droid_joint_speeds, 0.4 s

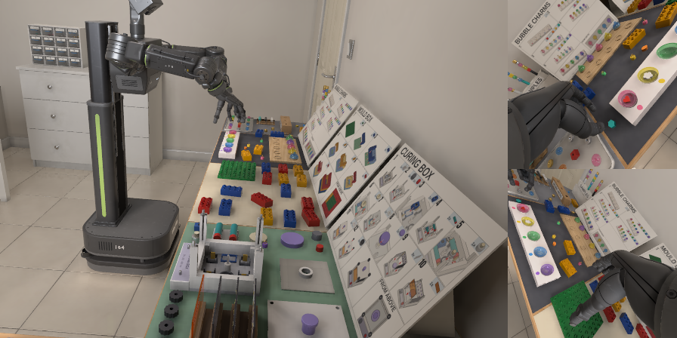R joints -34 108 23 80 132 -51 -43, 519 -485 167, 0 0 -100, 87 49 0, 81, tips 13 -10 103, 18 89 104, 3 90 105, -11 90 102, -24 88 86. L joints 91 9 -103 95 52 -69 85, 520 -87 69, 0 0 -100, -97 22 0, 13, tips 12 -21 105, 13 -57 105, 6 -36 62, -8 -34 55, -18 -33 50. Torso joints 633. Base. Camera 622 -1835 515, 0 93 -36, 100 3 8

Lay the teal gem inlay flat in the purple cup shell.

[0.00, 0.00, 0.00, 0.00, 0.00, 0.00, 0.00, 0.00, 0.000, 0.000, 0.000, 0.000, 0.000, 0.000, 0.000, 0.000, 0.000, 0.000, 0.000, 0.000, 0.000, 0.000, 0.000, -0.18, -0.04, -0.10, -0.10, -0.19, 0.10, 0.07, 0.84, 0.000, 0.000, 0.000, 0.000, 0.000, 0.000, 0.000, 0.000, 0.000, 0.000, 0.000, 0.000, 0.000, 0.000, 0.000, 0.000, 0.000, 0.000, 0.000]
